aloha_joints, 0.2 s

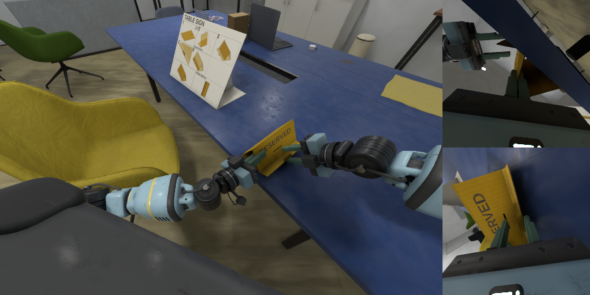R joints 119 39 -106 101 -100 28 -84, 590 -67 38, 36 62 -70, -36 -60 -71, 33. L joints 60 31 -65 111 -52 -36 -66, 548 19 49, 86 -51 5, 47 75 -46, 1. Torso joints 318. Base. Camera 213 27 463, 59 22 -77, 36 -93 0
[1.050, 0.536, -1.135, 1.940, -0.904, -0.620, -1.144, 0.01, 2.082, 0.688, -1.841, 1.755, -1.751, 0.482, -1.462, 0.30, 0.318, 0.000, 0.000, 0.000]

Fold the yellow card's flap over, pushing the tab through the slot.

[1.079, 0.545, -1.163, 1.948, -0.818, -0.637, -1.195, 0.00, 2.071, 0.683, -1.825, 1.750, -1.770, 0.449, -1.451, 0.29, 0.318, 0.000, 0.000, 0.000]
